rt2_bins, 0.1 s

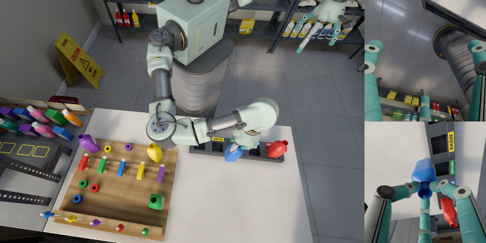R 500 -260 222, -1 -1 -100, 9 100 -1, 19, tips 0 -17 146, 14 8 145, -16 9 146. L 451 200 416, 0 0 -100, 0 -100 0, 142, tips 0 82 147, 71 -41 147, -71 -41 147. Base. Camera 526 -590 879, -34 34 -88, 72 69 -1

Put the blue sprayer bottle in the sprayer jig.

0 138 147 124 128 128 125 248 128 128 128 128 128 128 128 128 128 128 128 128 128 128 128 0 128 128 128 128 128 128 128 128 128 128 128 128
